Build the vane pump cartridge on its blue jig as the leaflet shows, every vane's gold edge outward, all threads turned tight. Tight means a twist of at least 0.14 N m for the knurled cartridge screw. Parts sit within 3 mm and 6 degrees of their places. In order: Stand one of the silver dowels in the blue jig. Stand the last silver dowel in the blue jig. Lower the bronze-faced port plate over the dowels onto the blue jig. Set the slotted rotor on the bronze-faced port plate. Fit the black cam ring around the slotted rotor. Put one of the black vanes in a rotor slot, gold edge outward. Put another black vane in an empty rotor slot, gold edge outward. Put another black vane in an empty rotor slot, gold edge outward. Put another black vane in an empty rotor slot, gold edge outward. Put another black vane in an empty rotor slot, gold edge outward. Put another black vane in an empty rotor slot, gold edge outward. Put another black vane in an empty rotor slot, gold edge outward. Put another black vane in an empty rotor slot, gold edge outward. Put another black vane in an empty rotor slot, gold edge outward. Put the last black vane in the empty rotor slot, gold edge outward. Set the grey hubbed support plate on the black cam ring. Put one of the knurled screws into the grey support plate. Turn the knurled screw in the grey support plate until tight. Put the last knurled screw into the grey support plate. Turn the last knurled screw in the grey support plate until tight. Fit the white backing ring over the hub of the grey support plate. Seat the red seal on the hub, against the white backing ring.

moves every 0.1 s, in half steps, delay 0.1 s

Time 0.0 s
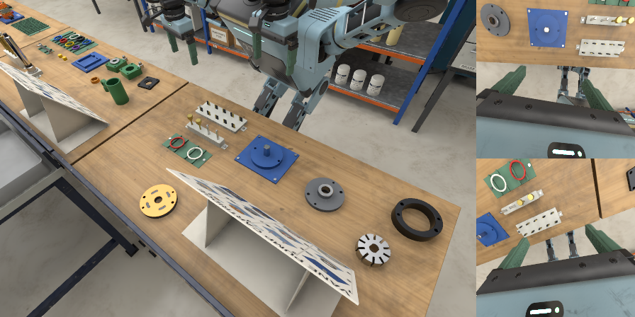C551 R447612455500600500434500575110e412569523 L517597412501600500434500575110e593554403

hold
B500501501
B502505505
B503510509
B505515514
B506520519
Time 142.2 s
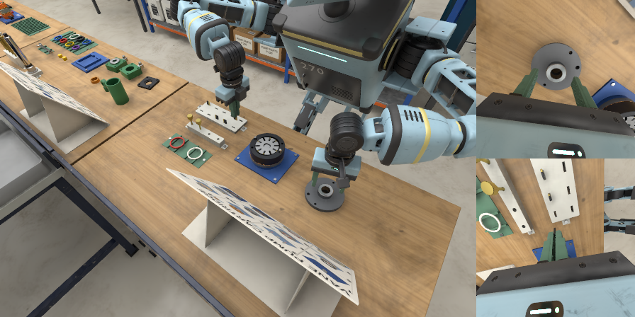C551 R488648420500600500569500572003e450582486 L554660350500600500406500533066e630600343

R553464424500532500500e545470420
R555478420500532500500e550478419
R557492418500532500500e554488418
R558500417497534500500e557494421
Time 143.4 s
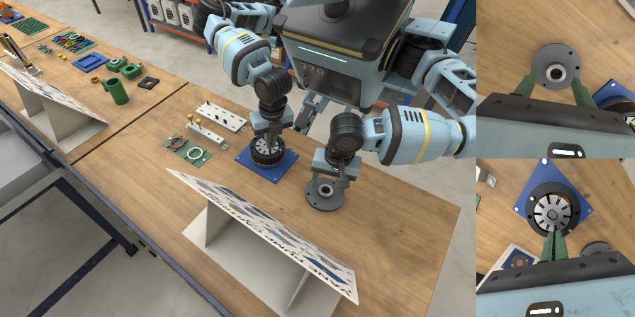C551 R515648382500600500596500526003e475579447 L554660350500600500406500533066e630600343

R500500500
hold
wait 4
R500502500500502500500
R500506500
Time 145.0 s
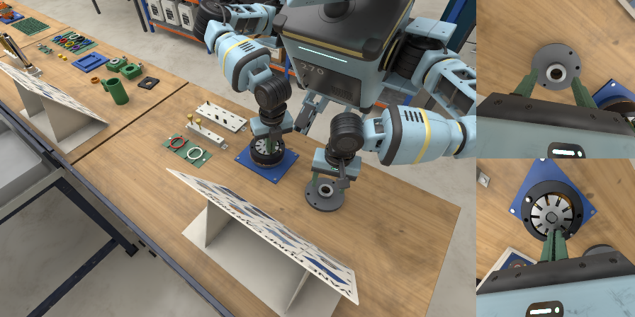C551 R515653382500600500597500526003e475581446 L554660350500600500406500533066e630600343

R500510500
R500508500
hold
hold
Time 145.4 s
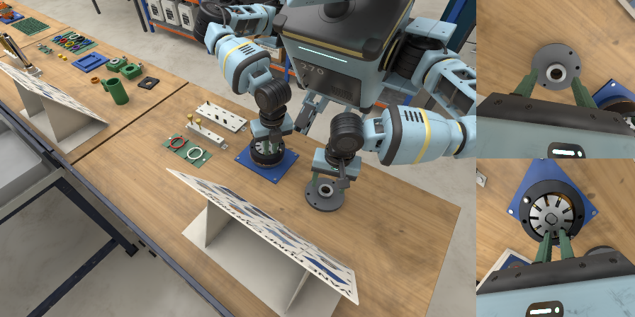C551 R515655382500600500597500526016e475583446 L554660350500600500406500533066e630600343

hold
hold
hold
hold
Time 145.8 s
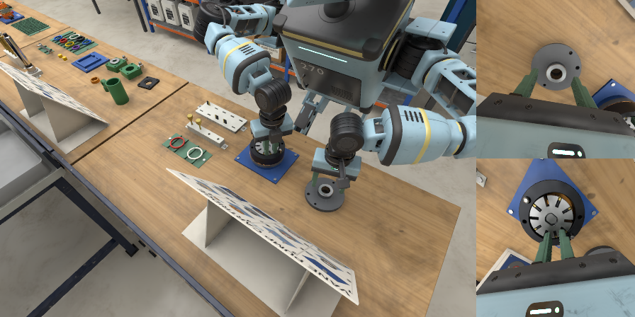C551 R515655382500600500597500526016e475583446 L554660350500600500406500533066e630600343

hold
hold
hold
hold
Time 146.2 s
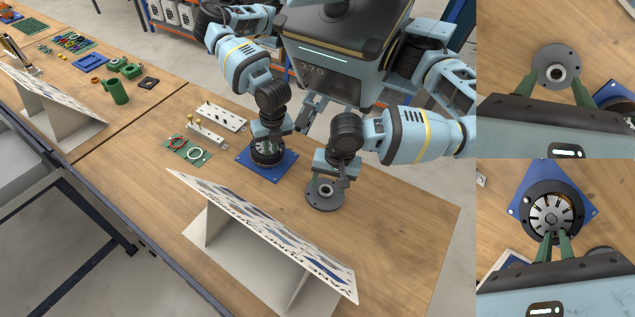C551 R515655382500600500597500526016e475583446 L554660350500600500406500533066e630600343

R498484501
R497466505
R484456521500492500500e488468526
R468456543500484500500e469470544
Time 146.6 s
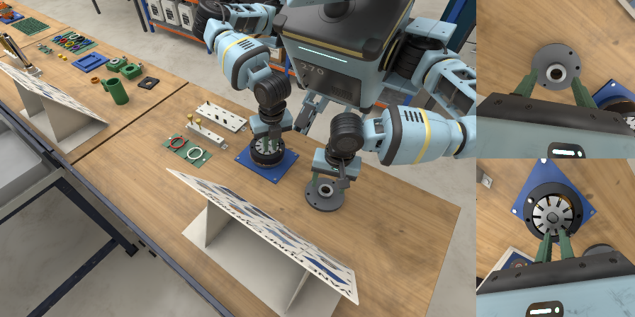C551 R514650383500600500596500526016e474581447 L554660350500600500406500533066e630600343

R449470564500478500500e449480564
R438488578500472500500
R433498585500468500500
R433504588502468499500
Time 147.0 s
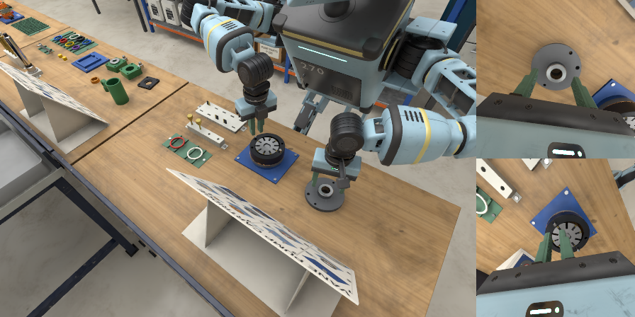C551 R503645397500600499590500544016e465576460 L554660350500600500406500533066e630600343

R436512585503470500500
R436522585503470500500e454518591
R436530582500470500500e461520593
R438532578500470500500
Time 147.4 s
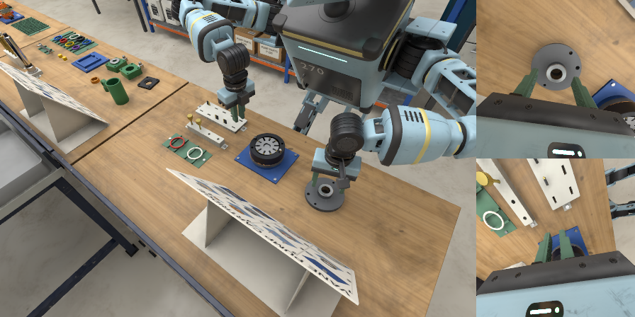C551 R489648416500600500577500563016e452580480 L554661350500600500406500533066e630600343

R442536574501472502500
R450542565503478500500
R468546543502486499500
R482550523500492500500
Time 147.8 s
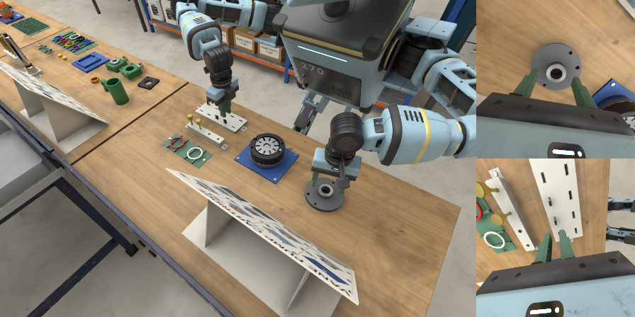C551 R478656430500600500565500576016e446587499 L554660350500600500406500533066e630600343

R495546507e497514500
R498538501
R499520498
hold
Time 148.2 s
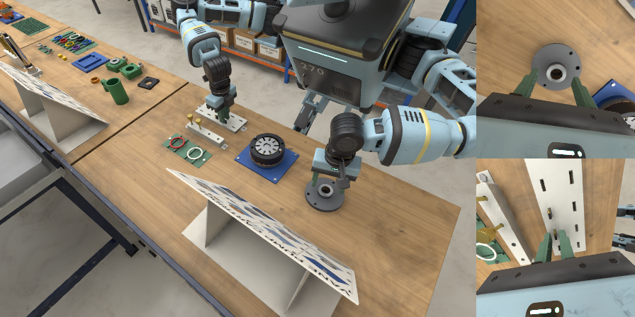C551 R476666433500600500562500578016e445591501 L554660350500600500405500533066e630600343

hold
hold
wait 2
R500500500500500500484
hold
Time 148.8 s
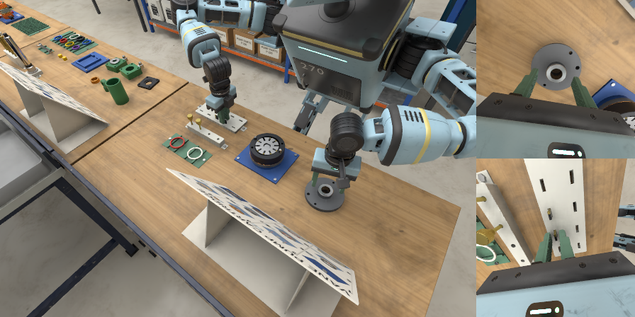C551 R476666433500600500563500578015e445591501 L554660350500600500406500533066e630600343

hold
hold
R500498500
R500482500
R502464499
